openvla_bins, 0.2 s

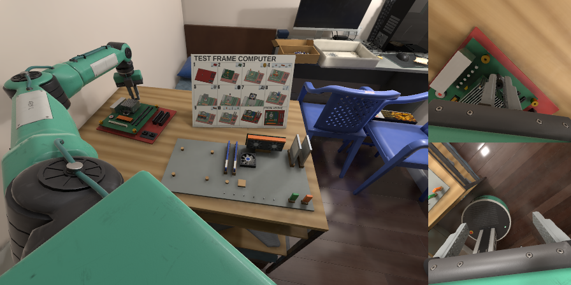R 431 149 257, 0 68 73, 77 47 -44, 110. L -377 -218 892, 0 68 73, 96 -21 19, 13. Base. Head 40 47. Camera 574, 0 -68 -73

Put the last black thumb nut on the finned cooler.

128 128 128 128 128 128 255 128 131 130 128 128 128 0 128 128 128 128 128
